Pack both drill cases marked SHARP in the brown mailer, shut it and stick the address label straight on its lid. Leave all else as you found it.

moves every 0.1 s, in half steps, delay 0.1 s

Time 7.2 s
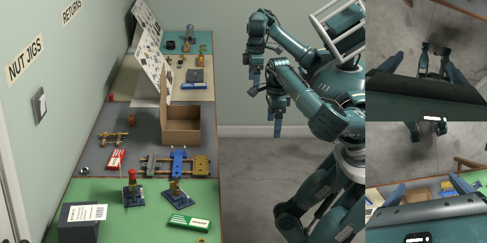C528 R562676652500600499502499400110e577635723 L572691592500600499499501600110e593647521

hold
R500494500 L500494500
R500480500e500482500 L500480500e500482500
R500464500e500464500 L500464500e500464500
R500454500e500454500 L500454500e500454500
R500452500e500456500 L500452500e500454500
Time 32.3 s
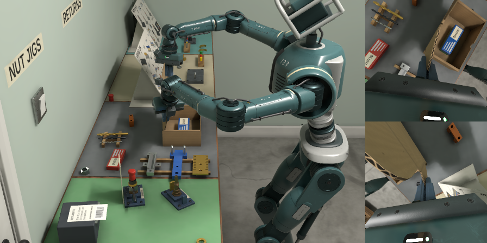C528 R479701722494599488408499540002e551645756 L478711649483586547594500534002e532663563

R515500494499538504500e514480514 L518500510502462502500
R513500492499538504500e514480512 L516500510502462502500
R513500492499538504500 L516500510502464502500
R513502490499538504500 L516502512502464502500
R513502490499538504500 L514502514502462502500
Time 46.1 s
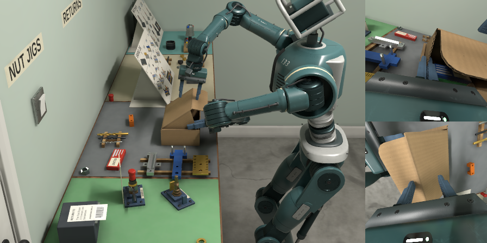C528 R500703685483598500402483503060e549633746 L499724660402522502502499600003e524679598

hold
R487528510501500508493
hold
R490506503501502506494
hold
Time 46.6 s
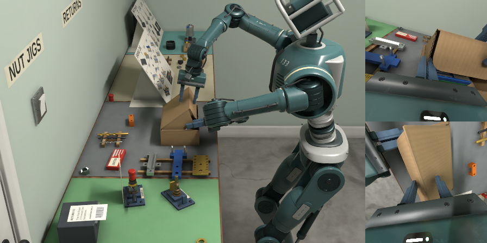C528 R499709686482598500402482503046e549635746 L498723660403523501500499600002e524679597

hold
hold
L504500501502502500500
hold
hold
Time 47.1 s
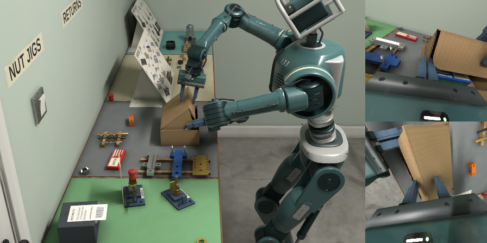C528 R498709686481598501402481503041e548635746 L498723660403523500500499600002e524679597

L506502499502502500512
L508504497
L506504497
R496506501 L504502499
L520498497
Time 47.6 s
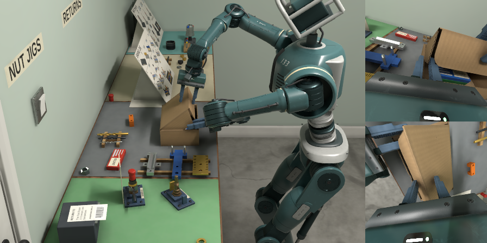C528 R498709686480598501402480503041e548635746 L499723659403523501501499600014e524679597

R496504501500500502493 L536494497
L536494499
L531496504502502498500e508528499
L527496506e533596461
L521496495500498500500e553628444
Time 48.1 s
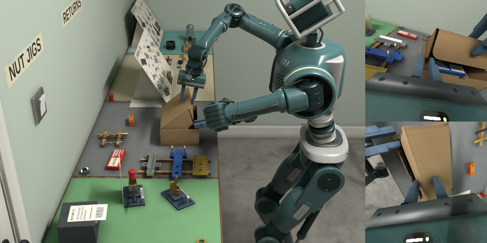C528 R498709686480598501402480503036e548635745 L507722659403523502502498600014e525682598

R496504503500502500500 L518494485e553600458
L521494493498500502500e541568478
R498506502 L521492491498500502516e538556480
R502512502499502508500 L515478463498500500500e538542454
R502514502500502512500 L507472450e532522443
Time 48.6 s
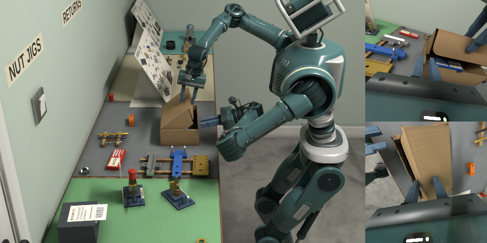C528 R498709686480598501402480503036e549635745 L513720658403523501501498600017e537707588

L502484471e516506467
L499496494e503500493
hold
R498500500500500500500
hold
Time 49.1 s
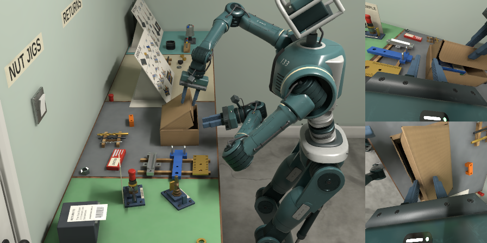C528 R499710686475597501403475503036e549635746 L514716651403524501501499600030e541710581

hold
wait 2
R506518501498502516500 L472472474493504495500e508490460
R514534502499502533500 L444444447485508492500
R517542504499500536500 L429434442482508490500
R512540502499500533500 L422434449484506490500
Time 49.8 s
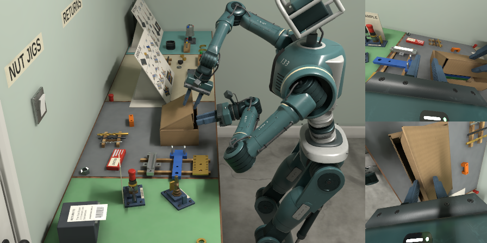C528 R501714686460592501409460504035e550634748 L506708644404528503505506600030e541706573

R508532503497500525500 L420436453484506490500
R506522501500500514527 L420438453484506490500
R507514503501498492500 L424442450484506488500e503430449
R507510505502494473500 L429448442482508488500
R509506505503494465500 L439462428477510493500
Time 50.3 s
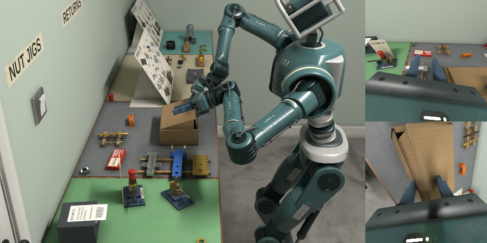C528 R503721686452587500413452502055e550636748 L485691631407538503512521597030e541687557

R510506503503496463500 L448476417469510496500
R510512501501498465500 L454488406467510499500
R508518501500498474500 L459496401467512499500
R508528501500500484500 L463498396465512499500
R506534499 L463498398465512499500
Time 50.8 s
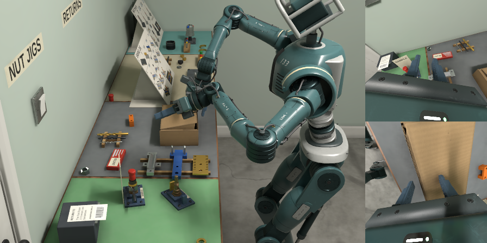C528 R505723687476597499403476499063e549638748 L473687609409541502522544587030e553676540

R504536499e491514491 L461498399467512499500
R504528499e493508491 L463498398467510499500
R502516500 L463498398465510499500
R502506500 L463500400465512499500
R502490500 L461512401465512499500
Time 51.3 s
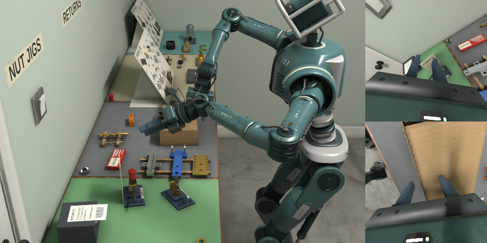C528 R506728687478597499403478499063e547640746 L461686579409542498531570564030e567669531

R502468500 L464524404467510499500
R500452500 L469544413468510501500
R500452502 L473562423470510504500
R500470500 L474576429472508504500
L476582433472508502500
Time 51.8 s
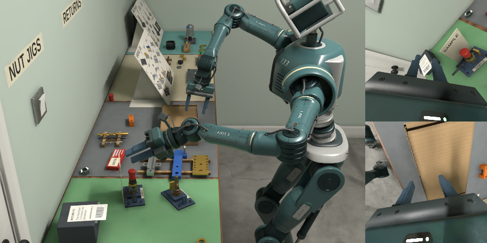C528 R506719687479598499402479499062e549637748 L452697554409540495536586537030e572669529

L477584437474508502500e491514505
L477582439474508504500
L477580439472508504500
L479578440474506504500
L485560454482504503500
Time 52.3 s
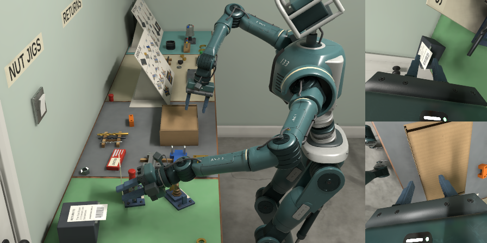C528 R506719687479598499402479499062e549636748 L446719537407536492535593511030e568675531

L492538473490502501500
L496518486494502501500
L497510492
L497502496498500500500
hold
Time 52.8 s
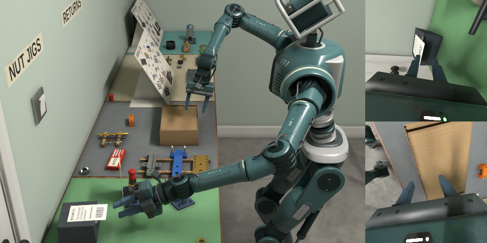C528 R506719687479598499402479499062e549636748 L444727531406534492534594504030e566682534

hold
hold
hold
L500498498
hold
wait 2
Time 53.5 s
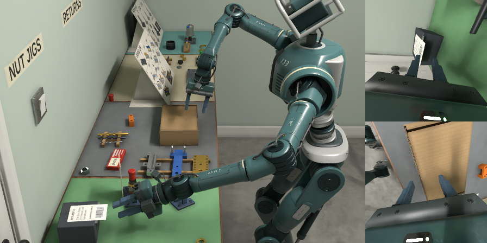C528 R506719687479598499402479499062e549636748 L444727531406534491534594503030e566682534

L487496496500502500493
L475492494500504500500
L465494495
L463498497500502500497
L467500499
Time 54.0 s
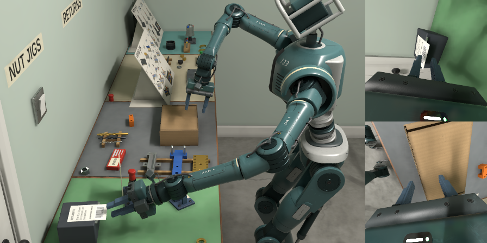C528 R506719687479598499402479499062e549636748 L438726530406534493534594502021e561682536

L475498497500500500493
L486494498
L494492499500498500495
hold
L502500500500500500497
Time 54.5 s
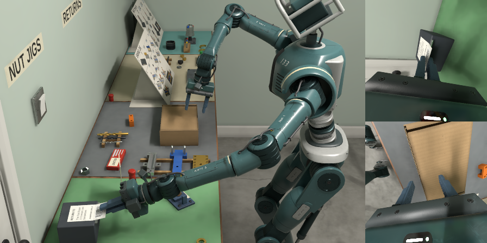C528 R506719687479598499402479499062e549636748 L433725530406534493534594502007e555681540

hold
hold
R478490501500500498493 L500476500
R452478501 L501448504
R427468500500500498493 L509424521501502504500
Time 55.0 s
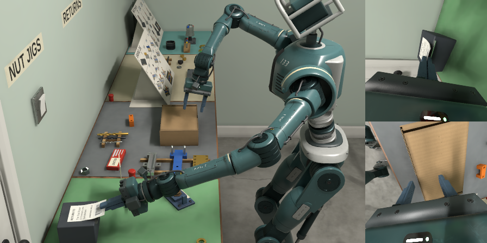C528 R503717687480598499402480499057e549636748 L433721530406534493534594502000e555679539

R411460499501500496493 L520416544501504508500
R403456498501500496500e477508451 L528424565502504514500
R407458499499500496493e476510447 L532434580503504518500
R427466500500502498500 L535436586503506518500
R454478501500502500493 L535434586503506518500
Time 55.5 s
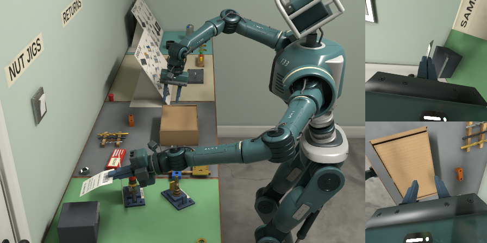C528 R479707687484599499401484499041e544639737 L440701545403524497524597503000e564671532

R476488499500500500500 L535436588503506520500
R492496501500500500494 L535440588503506520500
L535442590501506520500
L536448592501506518500
L536466598502506512500
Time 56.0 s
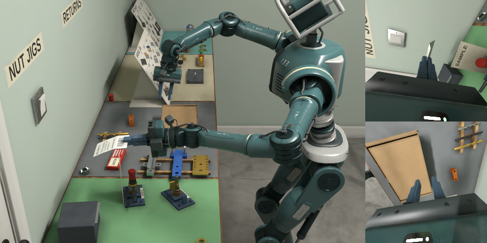C528 R475705687485599499401485500028e542641733 L450685569400506502506600503000e569671530

L537486600501506506500e477502511
L537502602
L537512602500504500500
L537522602500504498500
L539522601
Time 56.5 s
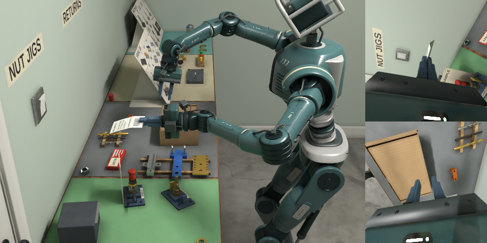C528 R475705687484599499401484500028e542641733 L460683597400502506503600504000e562673534

L539522601500502498500e447524540
L537520602
L537518602498502498500
L537522602498504498500
L537522600500504498500e448532570
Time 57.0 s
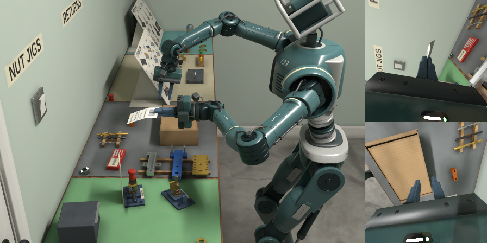C528 R475705687484599499401484500028e542641733 L471689624400504508504600503000e548681546

L537522602500502498500
L537520602500502498500
L539522599500502498500
L540526597499502496500e467530596
L542532597497498494500
